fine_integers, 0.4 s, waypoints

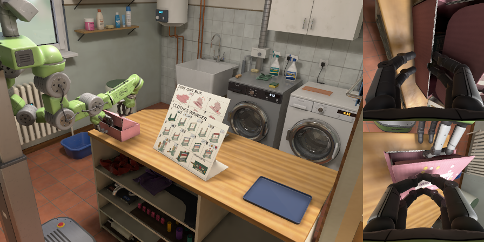R 556 -77 999, -5 43 -90, 4 90 42, 0, tips 18 -5 144, 18 5 145, -18 5 145, -18 -5 145. L 475 -14 916, 57 -1 -82, 82 -1 57, 32, tips 18 25 147, 18 -24 146, -18 -24 146, -18 22 146. Base. Camera -492 -1377 1739, 71 56 -43, 64 -77 4
55553,-7718,99924,-478,-30064,-6721,0,1802,-546,14448,1842,458,14470,-1842,496,14535,-1842,-507,14520,47521,-1361,91558,18840,18638,5822,3233,1843,2459,14670,1842,-2374,14622,-1842,-2383,14634,-1842,2210,14622,0,0,0

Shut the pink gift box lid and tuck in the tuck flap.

54105,-7620,97835,-348,-30464,-6795,600,1874,-1389,14535,1842,1144,14688,-1842,1097,14636,-1842,-1132,14621,47037,-1327,91958,17730,17502,7258,3192,1847,2455,14668,1842,-2383,14616,-1842,-2309,14626,-1842,2608,14712,-6,7,-1
